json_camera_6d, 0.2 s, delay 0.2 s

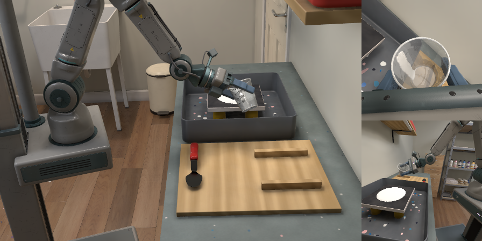R 206 -84 1371, 92 37 15, 26 -29 -92, 69. Base. Camera 734, -6 -89 -46
{"arm": {"position": [0.206, -0.084, 1.371], "rotation": [0.294, -0.885, 0.362, 0.263, -0.289, -0.920], "gripper": 0.069}, "base": [0.000, 0.000, 0.000]}

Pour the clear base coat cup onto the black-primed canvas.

{"arm": {"position": [0.188, -0.051, 1.309], "rotation": [0.435, -0.894, 0.105, 0.095, -0.071, -0.993], "gripper": 0.068}, "base": [0.000, 0.000, 0.000]}
